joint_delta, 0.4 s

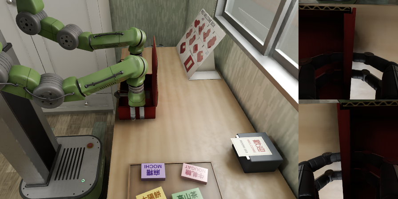R joints -12 -8 47 66 131 133 53, 488 -111 18, 0 0 -100, 1 100 0, 5, tips 18 -12 127, 18 9 127, -18 9 128, -18 -13 123. L joints -10 -17 71 44 43 -123 -38, 490 128 26, -1 0 -100, 1 100 0, 6, tips 18 11 126, 18 -11 125, -18 -11 125, -18 11 127. Torso joints 652. Base. Camera 499 -740 646, 5 76 -65, 100 -6 0

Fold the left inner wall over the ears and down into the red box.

R499502494498503495504495t501510494i500488493m500489495r500508495 L499506485499491516490494t500496497i500510495m500509495r500484490 B500500500
